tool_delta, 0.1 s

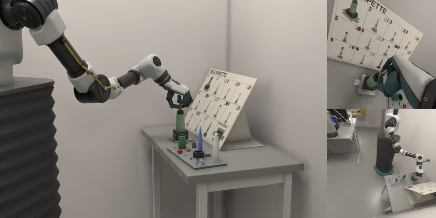R 66 339 1683, 7 99 14, 100 -7 3, 3, tips 18 33 106, 18 59 107, 6 45 63, -10 43 56, -22 42 51. Base. Camera 468, 0 20 98, 100 1 0

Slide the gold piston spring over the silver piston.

R499500501500500500501t500499500i500501500m500500500r500499499l501500500 B500500500
